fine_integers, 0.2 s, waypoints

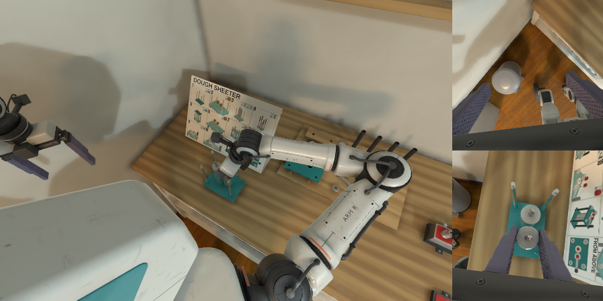R 440 -225 166, 31 26 -91, 64 -77 0, 35. L 509 222 348, 0 0 -100, 0 -100 0, 128. Base. Camera 44 -180 890, 54 -8 -84, -30 -95 -10
44010,-22467,16617,-27660,-10057,-5833,3544,50909,22235,34814,31411,4,-6,12800,0,0,0

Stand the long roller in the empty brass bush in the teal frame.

44175,-22375,16514,-27669,-9987,-5910,31,50881,22240,34836,31410,4,0,12800,-7,-2,-4
